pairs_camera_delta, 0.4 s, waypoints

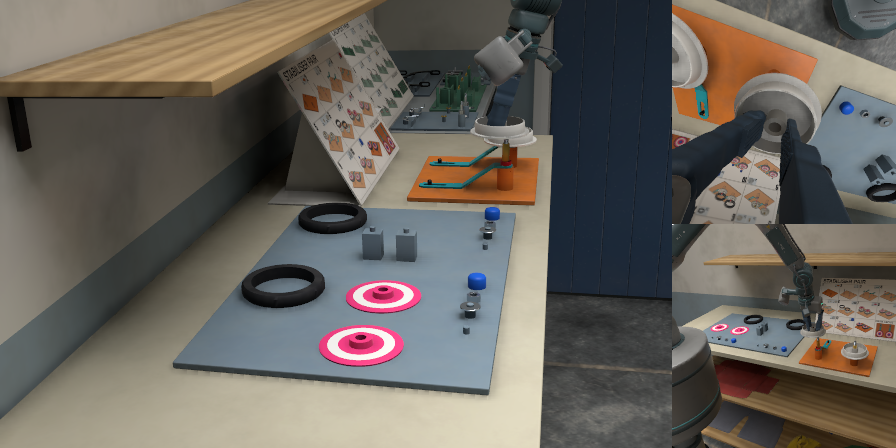R 303 -191 1608, -22 90 38, -21 34 -92, 24. Base. Camera 536, -5 -94 -34

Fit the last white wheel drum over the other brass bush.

position x=+18 y=-2 z=+23 rotation rx=+0.2 ry=+0.6 rz=-0.3 grip=-24 | base forward=+0 left=+0 turn_left=+0.0
